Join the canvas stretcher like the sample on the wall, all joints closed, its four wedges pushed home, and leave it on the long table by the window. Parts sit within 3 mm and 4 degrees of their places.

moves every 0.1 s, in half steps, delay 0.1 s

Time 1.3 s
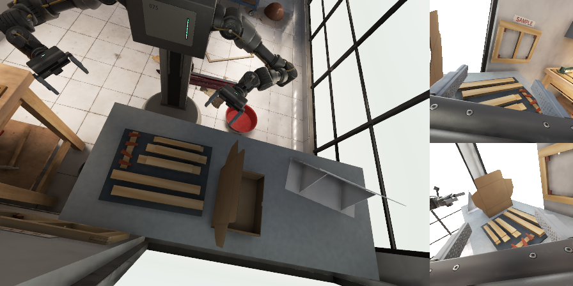C564 R410660367579507440439510421110e336680464 L540663352439507421421499561110e636679436

hold
Le508482501
Le516456499
Le520436496
Le519434494
Le518442496
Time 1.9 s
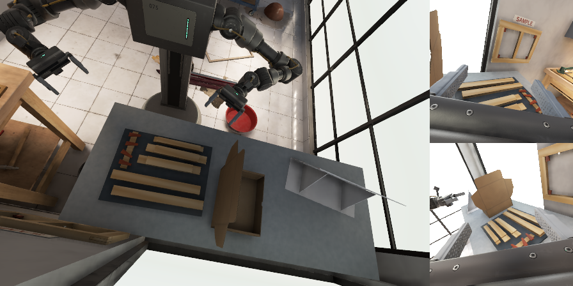C564 R410661367579507440439510421110e336680464 L540663352439507421421499561110e639672436

Le511448493
Le509454493
Le507462493
Le505468492
Le503470492
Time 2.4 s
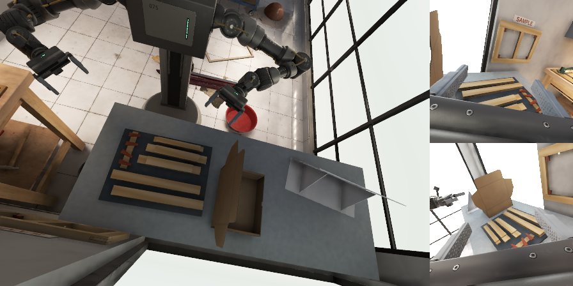C564 R410661367579507440439510421110e336680464 L540663352439507421421499561110e641660434

hold
Le499478492
hold
Le501474492
hold
